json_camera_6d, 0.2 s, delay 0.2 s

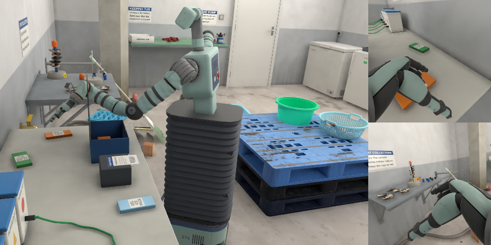R -61 -274 2294, -85 49 -16, -46 -57 68, 61, tips 13 -11 103, 13 89 104, 5 37 63. L -634 -30 1629, -74 63 21, -6 -39 92, 61, tips 13 11 103, 12 -89 104, 5 -37 62. Base. Camera 668, 6 -93 -36
{"right": {"position": [-0.061, -0.274, 2.294], "rotation": [-0.243, -0.657, -0.714, -0.461, -0.569, 0.681], "gripper": 0.061, "thumb": [0.013, -0.011, 0.103], "index": [0.013, 0.089, 0.104], "middle": [0.005, 0.037, 0.063]}, "left": {"position": [-0.634, -0.030, 1.629], "rotation": [-0.664, -0.671, -0.329, -0.065, -0.387, 0.920], "gripper": 0.061, "thumb": [0.013, 0.011, 0.103], "index": [0.012, -0.089, 0.104], "middle": [0.005, -0.037, 0.062]}, "base": [0.000, 0.000, 0.000]}

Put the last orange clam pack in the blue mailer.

{"right": {"position": [-0.061, -0.274, 2.294], "rotation": [-0.242, -0.657, -0.713, -0.461, -0.569, 0.681], "gripper": 0.061, "thumb": [0.013, -0.010, 0.103], "index": [0.014, 0.089, 0.104], "middle": [0.005, 0.037, 0.063]}, "left": {"position": [-0.602, 0.026, 1.598], "rotation": [-0.647, -0.618, -0.445, -0.280, -0.351, 0.894], "gripper": 0.061, "thumb": [0.013, 0.011, 0.103], "index": [0.012, -0.089, 0.104], "middle": [0.005, -0.037, 0.062]}, "base": [0.000, 0.000, 0.000]}
